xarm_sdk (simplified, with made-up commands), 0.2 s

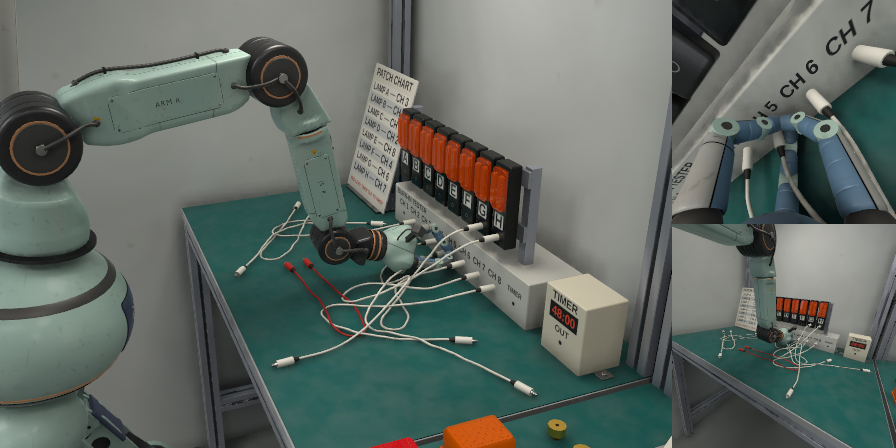R 692 39 31, 96 -5 -28, -28 -26 -92, 0, tips 0 -10 140, 4 -2 141, 2 8 144. Base. Camera 23 -1136 681, 32 86 -40, 94 -35 -2
arm.set_servo_cartesian([691.5, 38.7, 31.2, -106.9, -15.3, -88.7])
arm.set_gripper_position(0)
arm.move_thumb(0.0, -10.5, 140.1)
arm.move_index(4.4, -2.4, 141.4)
arm.move_middle(2.4, 7.6, 143.9)
base.move(0.0, 0.0, 0.0)

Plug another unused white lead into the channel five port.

arm.set_servo_cartesian([693.9, 39.2, 28.2, -107.2, -15.5, -88.5])
arm.set_gripper_position(128)
arm.move_thumb(0.0, 3.8, 132.7)
arm.move_index(-19.9, -12.0, 123.1)
arm.move_middle(26.0, -15.3, 118.7)
base.move(0.4, 0.0, 0.0)
